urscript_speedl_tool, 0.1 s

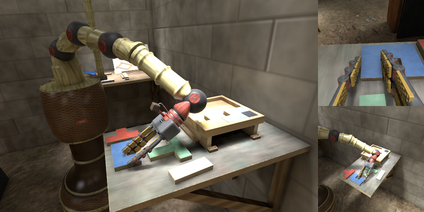R -114 380 478, -79 55 -27, -32 0 95, 43. Camera 411, -2 40 92, 100 6 0

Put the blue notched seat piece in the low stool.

speedl(in_tool([0.055, 0.007, -0.054, -0.07, -0.08, 0.07]), a=5)
rq_move(191)
